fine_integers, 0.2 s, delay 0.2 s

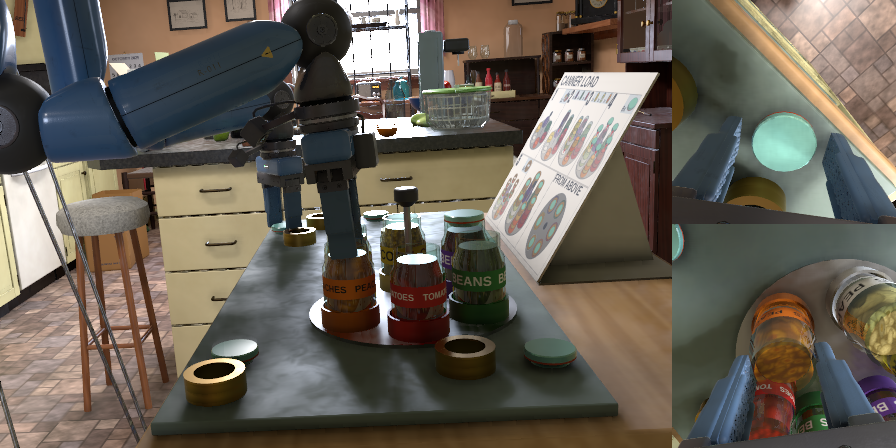R 482 -118 110, 8 -1 -100, 11 99 0, 48. L 350 396 30, 1 0 -100, -56 83 0, 65. Base. Camera 511 -881 290, -5 98 -20, 100 4 -7
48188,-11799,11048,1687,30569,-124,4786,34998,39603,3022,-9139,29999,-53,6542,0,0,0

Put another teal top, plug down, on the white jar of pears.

48151,-11792,11113,1687,30572,-140,6785,35019,39612,3155,-9139,29998,-55,4164,13,8,0
